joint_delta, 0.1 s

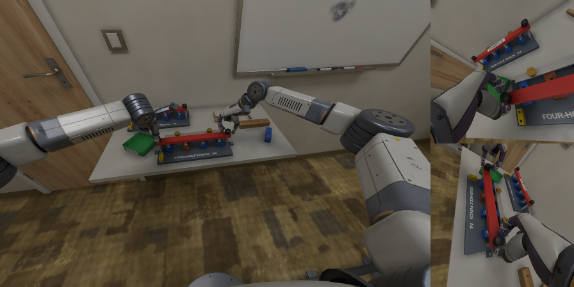R joints 87 41 -87 79 101 -56 -22, 649 -156 95, 0 -1 -100, 55 83 -1, 35, tips 15 22 125, 24 72 125, 7 72 125, -10 40 66, -21 39 59. L joints 91 35 -93 94 54 -79 79, 648 161 95, 0 1 -100, -96 -28 0, 35, tips 14 -22 124, 24 -72 126, 6 -71 125, -10 -40 66, -22 -39 59. Torso joints 555. Base. Head -9 44. Camera 131 -13 515, 71 -12 -69, -16 -99 0

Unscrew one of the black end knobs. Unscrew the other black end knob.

R535521443593322547855501t501500500i500500500m500500500r500500500l500500500 L487553517508555636274499t499500500i500500500m500500500r500500499l501500500 B500500500
